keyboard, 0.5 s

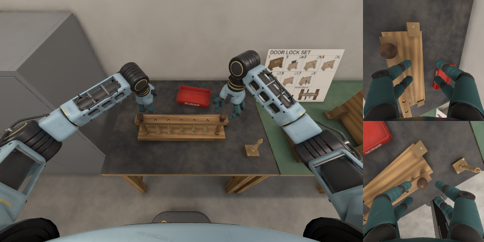R 187 499 399, 0 100 0, 81 0 -59, 45, tips 19 -31 131, 19 31 131, -19 31 131, -19 -31 131. L -140 512 456, 2 93 37, 5 -37 93, 45, tips 19 31 131, 19 -31 131, -19 -31 131, -19 31 131. Base. Head 0 55. Camera 731, 0 82 57, 100 0 0

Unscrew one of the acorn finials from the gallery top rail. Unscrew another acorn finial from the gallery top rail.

L> a24 r16 s36 k14 e17 j1
